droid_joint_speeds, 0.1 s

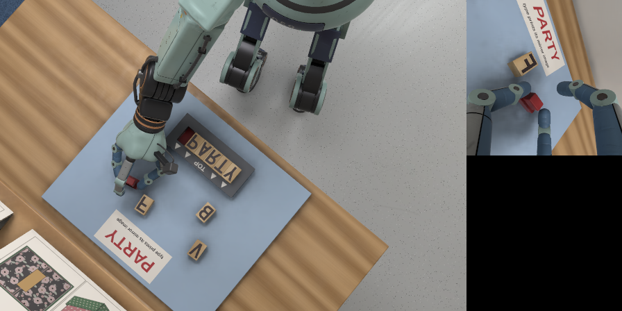R joints 26 18 126 -38 -27 86, 506 -200 59, 74 -11 -66, 20 -90 38, 40, tips 0 -28 146, 24 14 146, -24 14 146. Torso joints 199. Base. Camera 533 34 1386, -11 -4 -99, -33 95 0

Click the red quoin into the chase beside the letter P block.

[-0.01, 0.08, 0.00, 0.10, -0.06, -0.11, 0.79, 0.000, 0.010, 0.003, 0.000, 0.000, 0.000, 0.011, -0.006, 0.003, 0.000, 0.000, 0.000, 0.00]
